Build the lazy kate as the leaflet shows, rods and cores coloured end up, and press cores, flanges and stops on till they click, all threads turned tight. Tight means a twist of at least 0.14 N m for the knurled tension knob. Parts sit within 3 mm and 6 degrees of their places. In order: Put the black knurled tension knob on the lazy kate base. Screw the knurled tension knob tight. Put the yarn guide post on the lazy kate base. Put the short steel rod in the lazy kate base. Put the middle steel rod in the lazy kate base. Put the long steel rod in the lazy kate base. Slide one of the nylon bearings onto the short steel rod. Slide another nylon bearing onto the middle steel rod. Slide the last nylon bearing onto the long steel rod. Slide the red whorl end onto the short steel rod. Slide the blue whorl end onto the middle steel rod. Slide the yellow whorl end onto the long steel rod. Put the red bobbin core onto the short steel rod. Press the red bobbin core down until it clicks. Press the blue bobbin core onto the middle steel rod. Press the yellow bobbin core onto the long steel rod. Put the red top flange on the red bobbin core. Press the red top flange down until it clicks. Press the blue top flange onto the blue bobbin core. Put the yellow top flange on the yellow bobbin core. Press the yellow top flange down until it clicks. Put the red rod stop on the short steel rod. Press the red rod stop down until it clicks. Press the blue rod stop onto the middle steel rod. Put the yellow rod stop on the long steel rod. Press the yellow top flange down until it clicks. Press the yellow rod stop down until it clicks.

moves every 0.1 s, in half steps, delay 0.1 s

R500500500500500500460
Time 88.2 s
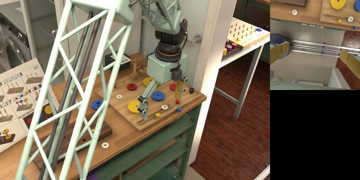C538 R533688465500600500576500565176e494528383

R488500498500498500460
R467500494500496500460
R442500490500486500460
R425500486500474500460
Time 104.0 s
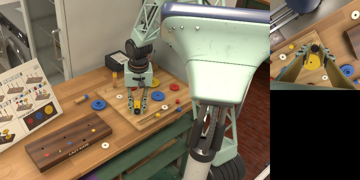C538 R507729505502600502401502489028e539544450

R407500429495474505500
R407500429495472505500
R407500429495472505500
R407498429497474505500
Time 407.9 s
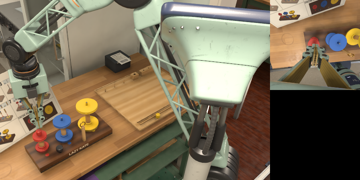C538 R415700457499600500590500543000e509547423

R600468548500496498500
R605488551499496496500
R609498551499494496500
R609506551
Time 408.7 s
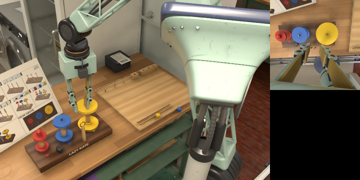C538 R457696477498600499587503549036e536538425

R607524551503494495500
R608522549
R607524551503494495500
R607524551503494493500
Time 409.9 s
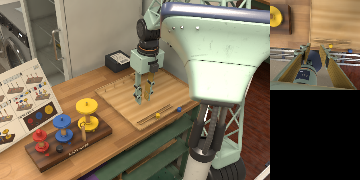C538 R522709509497600499581503559036e557537438

R609526551503494493500
R607530551
R604532549503496493500
R604538549503494493500
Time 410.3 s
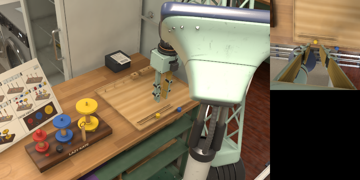C538 R544714519497600499579503562036e564540447

R600546548
R591558543503496493500
R578566537
R552562525
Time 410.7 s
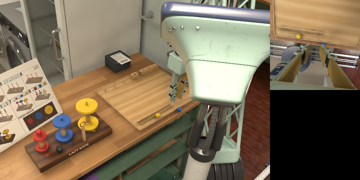C538 R563724528497600499576503564036e571545462

R526548512
R507528503
R502512502
hold
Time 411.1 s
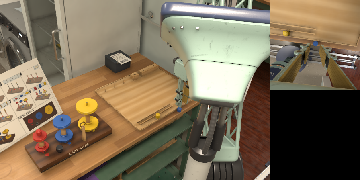C538 R568733530499600500576501565036e571548468

hold
R500514500
R500528502
R500546502
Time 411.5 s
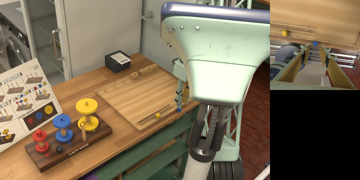C538 R569734530500600500576500565036e571549471

R500550500
R500544502
R500530500
R500514500
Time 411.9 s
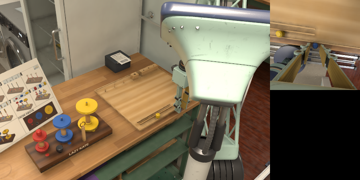C538 R569744531500600500576500565036e571553479

hold
R500500500
R500500498500500500464
hold
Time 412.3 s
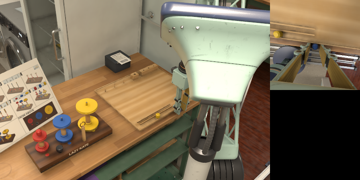C538 R568745531500600500576500565036e571554480

R500500500
hold
hold
hold
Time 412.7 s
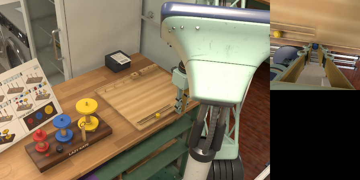C538 R568745531500600500576500565020e571554480

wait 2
R500482500
R496462499
R470446488
R442446476
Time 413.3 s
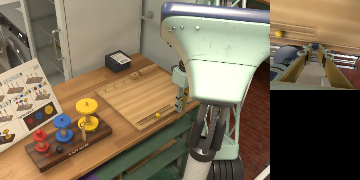C538 R568740530500600500576500564020e570550473

R418448466
R406454463
R399458460
R399460460
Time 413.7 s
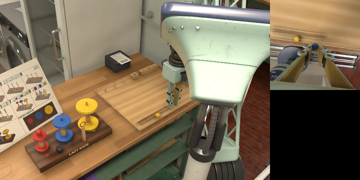C538 R551729524502600501577498564020e560544459

R401458460
R399458460
R399458458
R399460460
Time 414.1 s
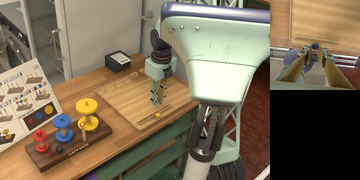C538 R531721516502600502576497564020e553541447

R399460460
R399460460
R399458460
R399460460
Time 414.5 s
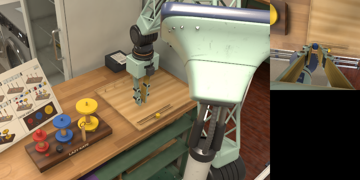C538 R510712507502600502577497564020e548539438

R399460460
R399460460
R399458460
R397460461
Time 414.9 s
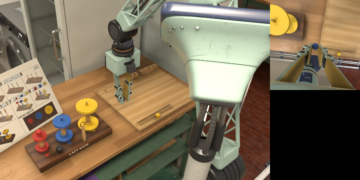C538 R490703499502600502576498564020e543538432

R397462459
R397464459
R397466461
R395470461
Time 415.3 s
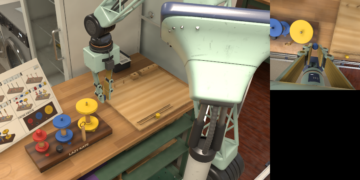C538 R469695491502600502576498564020e537539428

R393474459
R393480457
R391490458
R393506459
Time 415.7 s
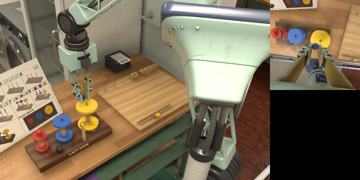C538 R448690482502600501576498564020e527541427

R404532464
R423552471
R451556483
R479546493
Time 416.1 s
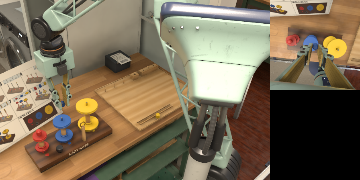C538 R430697475502600501576498565020e514546429

R494526499
hold
R500502500
hold
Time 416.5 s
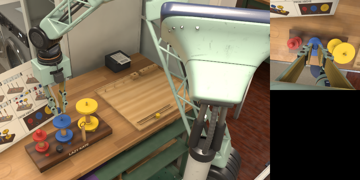C538 R428701475500600500576500564020e513547430

hold
hold
R504502497
R507504493
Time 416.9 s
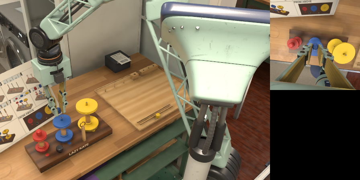C538 R428702475500600500576500565020e512547430

R512504486
R515504482
R516506484
R510508488
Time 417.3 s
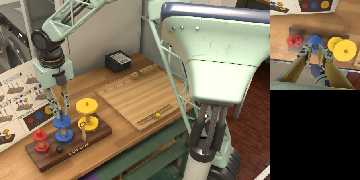C538 R431703471499600501576500565020e515546428

R505510493
R502512498
R500514500
R500516500
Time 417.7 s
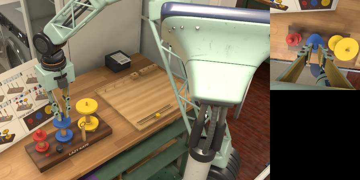C538 R432705471500600500576500565020e514546429

R500516500
R500516500
hold
hold
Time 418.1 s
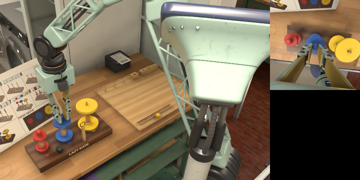C538 R432708471500600500576500565020e512547429

hold
R500502500
hold
R500506500
R500510500
R500514500
R500518500
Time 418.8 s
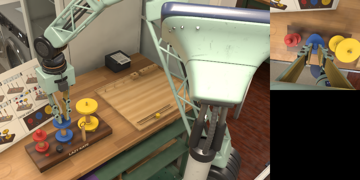C538 R432708471500600500576500565020e512547429

hold
hold
R500510498
R500504498
R502502500
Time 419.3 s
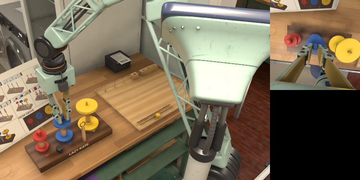C538 R432708471499600500576500565020e512547429

hold
hold
hold
R500502500500500498512
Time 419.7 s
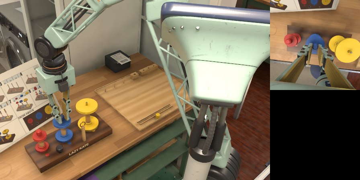C538 R432708471499600500576500565020e512547429

hold
hold
hold
hold
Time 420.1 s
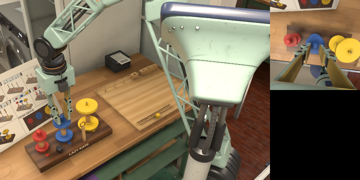C538 R432709471500600500576500565032e512547429

hold
hold
hold
R500482500
R502462502
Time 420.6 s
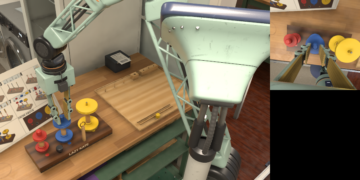C538 R432708471500600500576500565032e512547429

R521448507500502500500
R543450518500504500504
R573464532498512500500
R595480541498522500500
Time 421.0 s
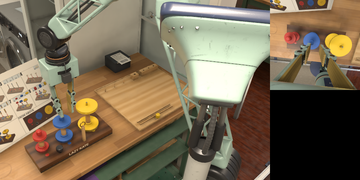C538 R440698474499600500579500562036e523542427

R604496545500530498500
R608502545502536498500
R606508547501540496500
R608512547501540496500
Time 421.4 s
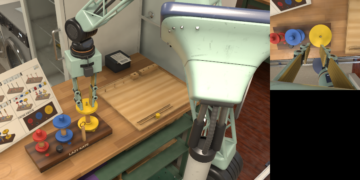C538 R462698483498600499591502541036e536539427

R606512547501540496500
R608512545501540496500
R606510545501540496500
R608514545501540494500
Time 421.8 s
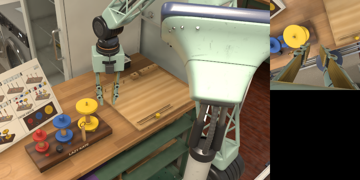C538 R483700493497600499599503514036e545537428

R608514547503540493500
R606516547503540493500
R606520545503540493500
R604526545501540494500
